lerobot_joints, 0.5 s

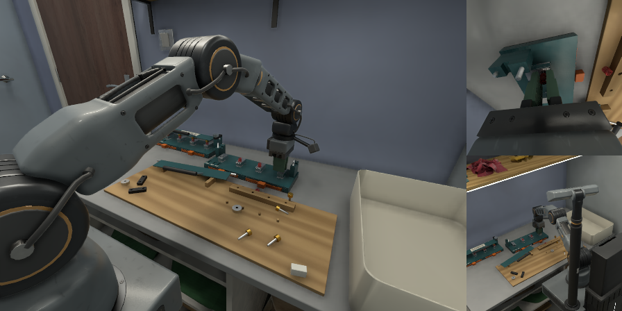R joints 14 57 60 0 63 80, 640 -141 57, 0 0 -100, -100 6 0, 11. Torso joints 438. Base. Camera 11 -287 377, 81 42 -41, 46 -89 1
{"j1.pos": 13.7, "j2.pos": 56.6, "j3.pos": 60.3, "j4.pos": 0.0, "j5.pos": 63.1, "j6.pos": 79.7, "grip.pos": 12, "t1.pos": 438.5, "forward.pos": 0.0, "left.pos": 0.0, "turn_left.pos": 0.0}

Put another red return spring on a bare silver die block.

{"j1.pos": 13.8, "j2.pos": 57.2, "j3.pos": 60.4, "j4.pos": 0.0, "j5.pos": 62.5, "j6.pos": 79.6, "grip.pos": 9, "t1.pos": 438.3, "forward.pos": 0.0, "left.pos": 0.0, "turn_left.pos": 0.0}
